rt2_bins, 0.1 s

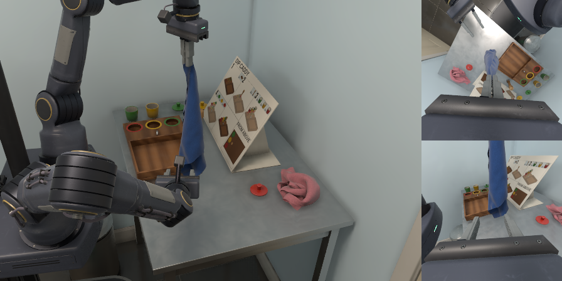R 404 -64 188, 16 93 -32, 99 -17 0, 56. L 447 84 462, 0 1 -100, -64 77 0, 2. Base. Camera 323 -946 900, 15 81 -56, 98 -17 2

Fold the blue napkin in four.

0 128 128 128 128 128 128 126 128 128 128 127 128 156 255 128 128 128
